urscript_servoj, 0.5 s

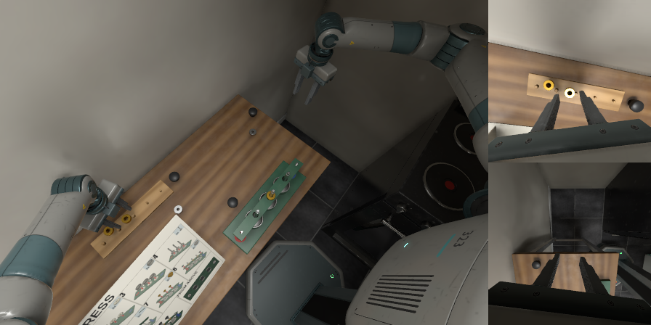R joints 69 59 -74 103 -101 90 -43, 580 -383 178, 0 0 -100, -100 7 0, 50. L joints 89 37 -122 73 -80 58 -122, 693 339 70, 0 -1 -100, 42 -91 1, 50. Torso joints 893. Base. Camera 333 211 876, 26 -33 -91, -70 -72 6
servoj([1.2014, 1.0250, -1.2982, 1.7985, -1.7647, 1.5652, -0.7548]) # right
rq_move(156) # right
servoj([1.5472, 0.6441, -2.1286, 1.2717, -1.3980, 1.0155, -2.1243]) # left
rq_move(155) # left
set_torso([0.893])
set_base([0.000, 0.000, 0.0000])

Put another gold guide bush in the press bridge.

servoj([1.2014, 1.0247, -1.2982, 1.7976, -1.7644, 1.5653, -0.7554]) # right
servoj([1.5401, 0.6410, -2.1301, 1.2690, -1.4068, 1.0047, -2.1190]) # left
set_base([0.000, 0.000, -0.0001])
